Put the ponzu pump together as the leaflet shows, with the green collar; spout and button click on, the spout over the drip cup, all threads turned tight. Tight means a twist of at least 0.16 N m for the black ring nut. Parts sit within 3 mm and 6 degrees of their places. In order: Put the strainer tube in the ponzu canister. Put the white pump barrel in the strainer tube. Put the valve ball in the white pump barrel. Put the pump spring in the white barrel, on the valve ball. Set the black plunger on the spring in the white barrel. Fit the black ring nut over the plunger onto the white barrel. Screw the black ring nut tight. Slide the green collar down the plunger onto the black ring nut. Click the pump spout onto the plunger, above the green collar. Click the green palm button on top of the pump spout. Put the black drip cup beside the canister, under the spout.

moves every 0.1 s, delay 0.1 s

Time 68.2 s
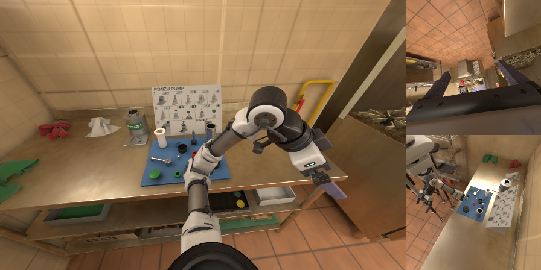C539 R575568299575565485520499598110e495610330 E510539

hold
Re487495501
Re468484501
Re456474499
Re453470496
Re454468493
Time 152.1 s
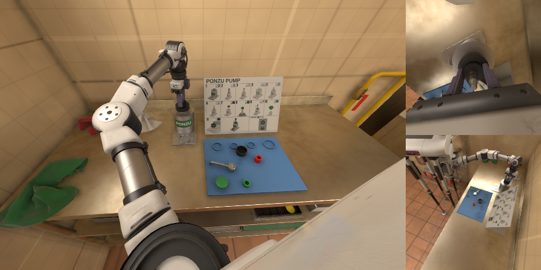C544 R474590401500600500527500596043e446556319 E476544

R502503501499557500500
R502503501499550500500
R502503501499539500500e502501501
R502503500499526500500
R501503500499512500500
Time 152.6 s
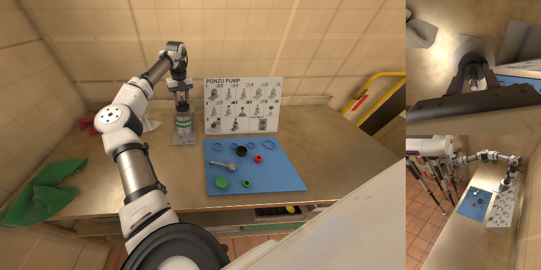C544 R474591401500600501594500535043e446557319 E476544

hold
hold
R502503500499500500512
hold
hold
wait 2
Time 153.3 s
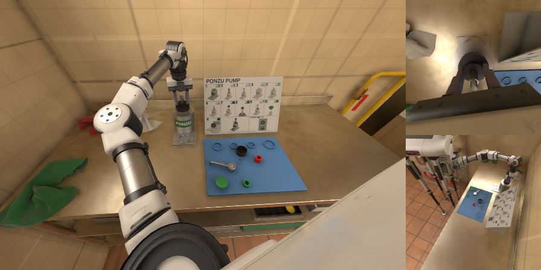C544 R474591401500600500597500524044e446557319 E476544

R499500500
R499499500
R500497500
R500496500500497500500
R500497500500483500500
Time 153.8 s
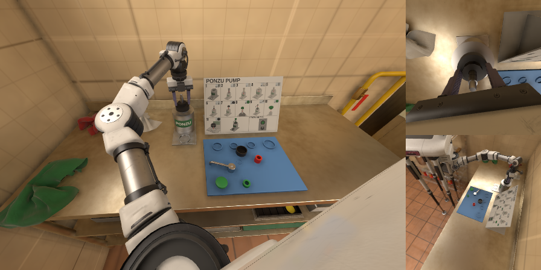C544 R474591401500600500597500524055e446557319 E476544

R499499500500468500500
R499500500500456500500e500496499
R499500500500448501500
R500500500500444501500
R500500500501444500500e499496500
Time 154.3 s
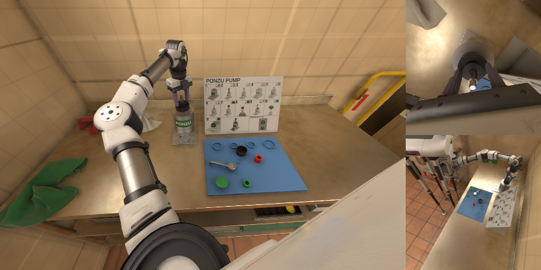C544 R474590401500600499563501577055e447556319 E476544

R499500500500444500500
R499499500500444500500
R500501500500445500500e500496499
R500501500500445501500
R499500499500444501500
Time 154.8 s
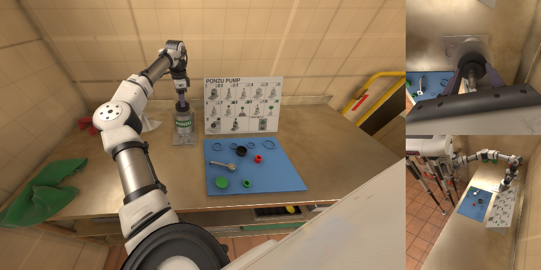C544 R474590401500600500464500593055e446554318 E476544

R500500499500444500500e499496498
R500500500500444500500
R500499500500444500500
R501500500500444500500e500495498
R500500499500444501500
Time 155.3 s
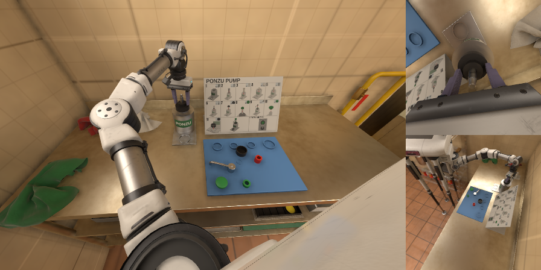C544 R474590401500600500401500514055e446553318 E476544

R500500499500445501500
R500500500500445500500e501494498
R500500500500444500500
R501499500501444501500
R501500500501444500500e500494498
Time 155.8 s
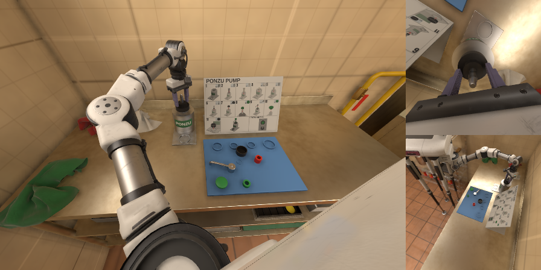C544 R474590401500600500439500421055e447550317 E476544

R500501500500444500500
R500501500500445500500
R501501500500446500500e502495499
R500501500500451501500
R500501500500460501500
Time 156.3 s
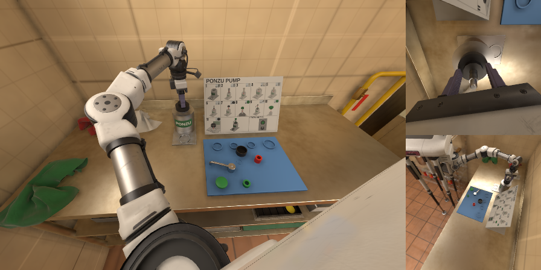C544 R474590401500600500538500407055e447547316 E476544

R500501500500476500500
hold
hold
hold
R500500500500500500481
hold
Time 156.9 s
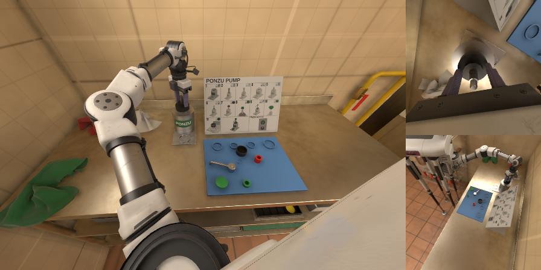C544 R474590401500600499570500429055e448547316 E476544

hold
hold
hold
hold
R500501500500509500500e500498499
R500502500500524500500
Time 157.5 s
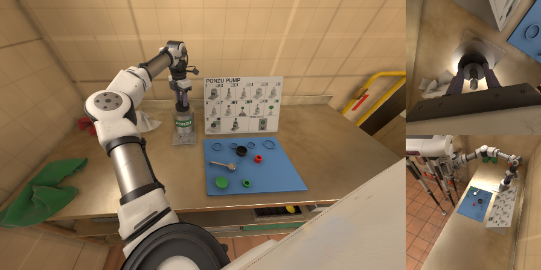C544 R474590401500600499570500429043e448547316 E476544

R500503500500538500490
R500503500500548500500e496506499
R500503500500552499500
R500503500500554499500e497505500
R500503500500555500500
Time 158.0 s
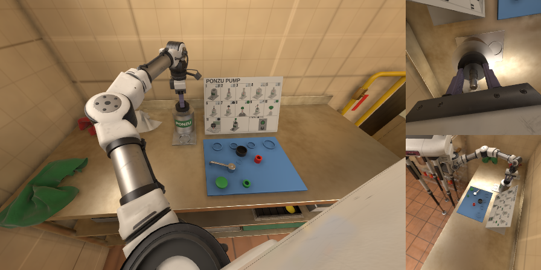C544 R474591401499600500506500400043e447549317 E476544

R500503500500554500500
R499503500500554500500e497506501
R499503500499554500500
R499503500499554500500e499505501
R499503501499554499500
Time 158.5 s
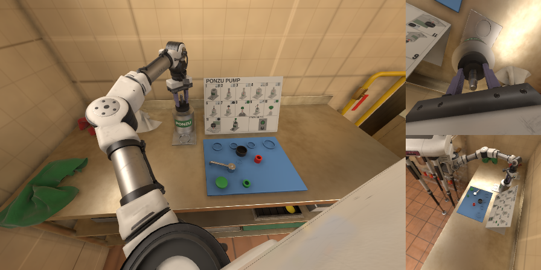C544 R474591401499600501418500443043e446551317 E476544

R499503501499554500500e500505502
R499503501500554500500
R499503501500555500500e499504501
R499503501500555500500
R500503501500554500500
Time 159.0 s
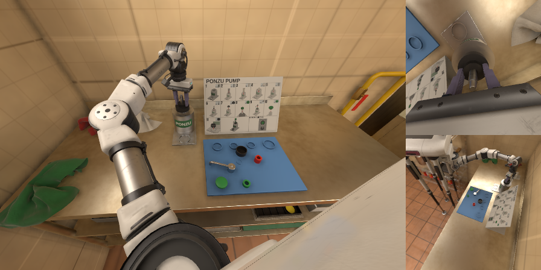C544 R474591401500600500409500541043e445554318 E476544

R500503502500554500500e501504502
R500503502500554500500
R500503502499554500500e502503501
R500503502499554500500
R500503502499554499500e502503502
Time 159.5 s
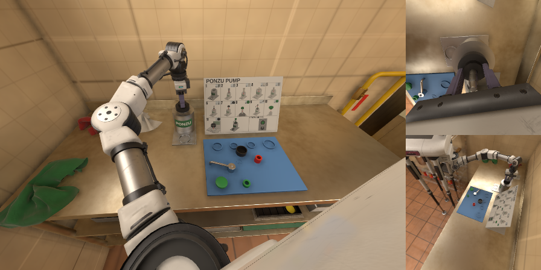C544 R474591401500600500487500599043e446556319 E476544

R501503502499554499500
R501503501499554500500
R501503501499555500500e502503502
R501503501499555500500
R501503501500546500500
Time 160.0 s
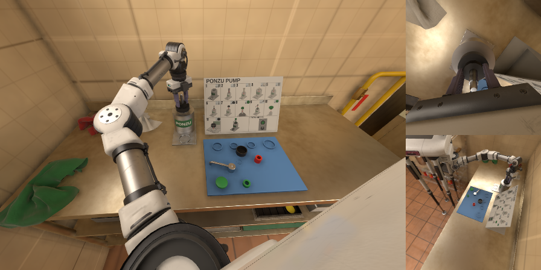C544 R474591401500600500578500563043e446557319 E476544

R501502501500531500500e501501502
R501502501499517500500
hold
R501502501500503500500
hold
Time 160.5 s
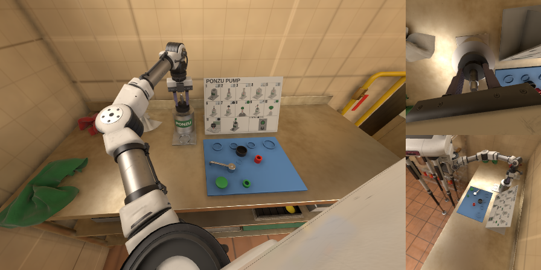C544 R474592401500600499598500519042e446558320 E476544

hold
hold
R501502501500502500500
R501502501500508500500
R501502500500512500500
R501502500500509500500
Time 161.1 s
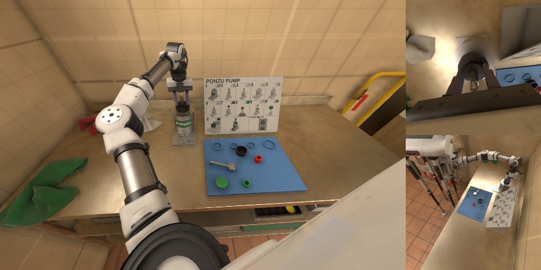C544 R474592401500600499599500514042e446558320 E476544

R501502500500505500500
hold
hold
R501502501500503500512
hold
R501502500500502500500
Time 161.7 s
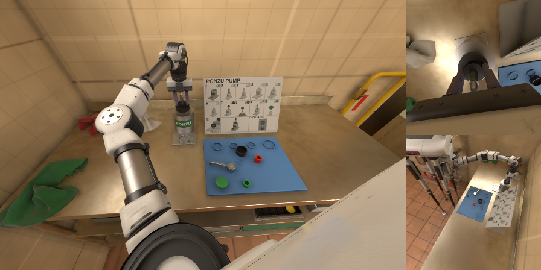C544 R474592401500600499600500508042e446558320 E476544

hold
R500493500
R500481500501500500500e504487499
R506478494504498501500
R516487482507496502500
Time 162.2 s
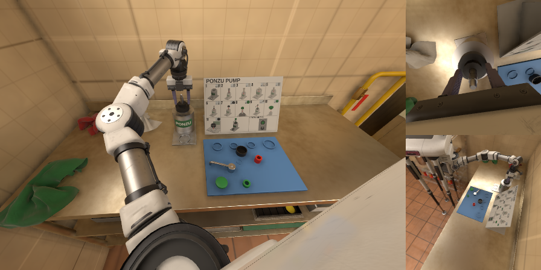C544 R474588401500600500600500506054e447556319 E476544

R524500470509494503500
R529511463509494503500e473502480
R532516460509494503500e477501481
R533518459509493503500e483501485
R533518459509493502500e489501490
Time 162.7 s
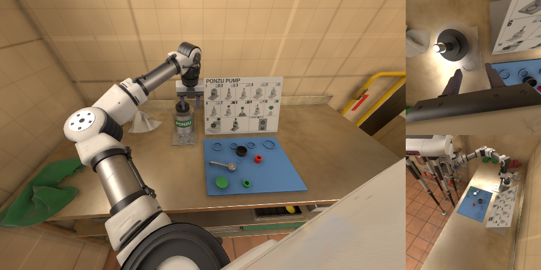C544 R487589386493598516599504516054e435555310 E476544

R533518459509494502500e494498493
R533517459509494503500
R532517459508494503500
R533517460508494503500
R533517460509494503500e519490513
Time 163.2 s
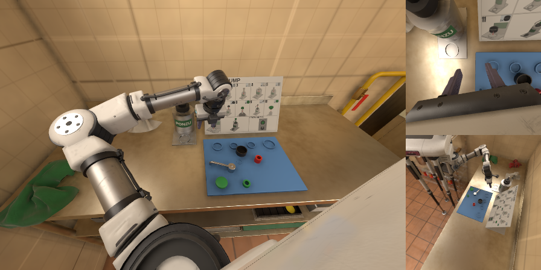C544 R505598363485594532596506529054e433554307 E476544

R532517460509494503500e524488516
R532516459509494502500e532489520
R532516459509494502500e541490524
R532516460508493503500e551490527
R532517460508493503500e561491527
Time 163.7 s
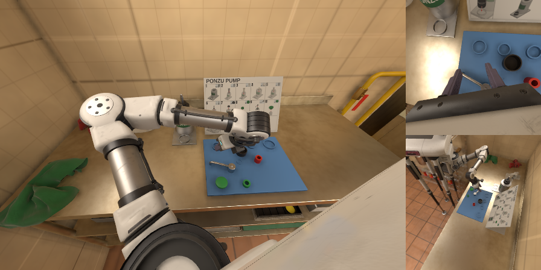C544 R523608341476585546591504540054e448548317 E476544

R532517459509494503500
R531516459509494503500
R531515460509493503500e583501514
R526516468507494502500e572493503
R515517482504497501500e547493497
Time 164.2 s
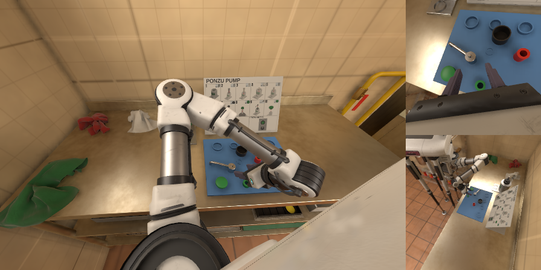C544 R541617319464575556585502552054e487546329 E476544

R506514493502499500500e522499499
R501507498
hold
R500500500
hold
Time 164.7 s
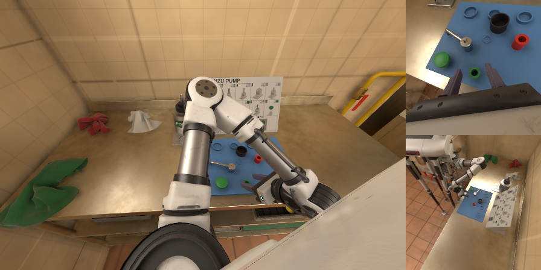C544 R545622314462572558584500554054e500544329 E476544

R500504501500500500490
R499510501
R498513501
R498513502
R499510501
